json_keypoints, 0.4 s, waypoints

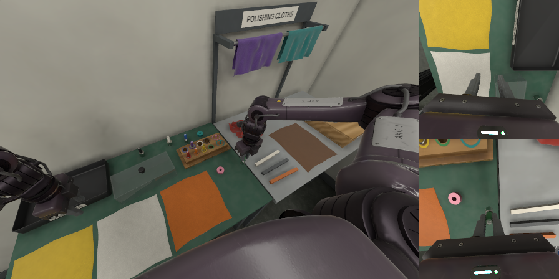R 424 -337 102, 0 0 -100, 10 -99 0, 14. L 433 317 172, 0 0 -100, 100 1 0, 39. Base. Camera 127 -31 683, 61 -25 -75, -38 -92 0
{"right": {"points": [423.3, -337.5, 222.0, 421.9, -320.4, 102.0, 425.4, -354.1, 101.9]}, "left": {"points": [433.4, 317.4, 292.1, 462.6, 317.7, 172.1, 403.8, 317.1, 172.2]}, "base": [0.0, 0.0, 0.000]}

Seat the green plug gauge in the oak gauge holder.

{"right": {"points": [560.8, -250.6, 236.8, 559.7, -240.6, 116.9, 561.7, -260.5, 116.8]}, "left": {"points": [434.0, 318.3, 291.6, 463.2, 318.6, 171.6, 404.4, 318.0, 171.7]}}
